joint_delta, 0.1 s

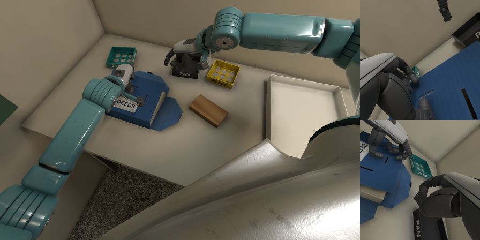R joints 64 65 -69 114 51 -50 35, 511 -259 117, 6 3 -100, 93 36 7, 0, tips 32 78 95, 29 110 121, 5 40 64. L joints 48 0 -55 74 7 -46 30, 590 -94 61, 31 -18 -93, -80 48 -36, 19, tips 17 -23 105, 17 -71 106, 6 -43 71. Torso joints 307. Base. Head -29 60. Camera 126 -33 546, 44 -25 -87, -49 -87 0

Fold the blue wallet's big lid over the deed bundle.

R502496500493508500495500t501500500i500500500m500500501 L467529502549495462507495t500496499i500504499m500500498 B500500500
